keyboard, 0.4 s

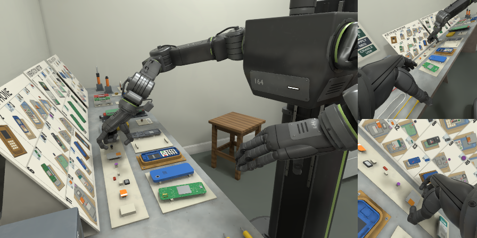R -200 318 645, 0 100 -3, -88 -1 -47, 31, tips 12 10 91, 13 69 92, 5 37 63, -8 34 55, -18 32 50. L 151 217 362, -13 91 40, 97 21 -14, 81, tips 13 10 103, 18 -89 104, 3 -90 105, -11 -90 102, -24 -88 86. Base. Camera 353, -1 34 94, 100 3 0

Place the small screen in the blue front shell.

R> a6 f2 i1 e3
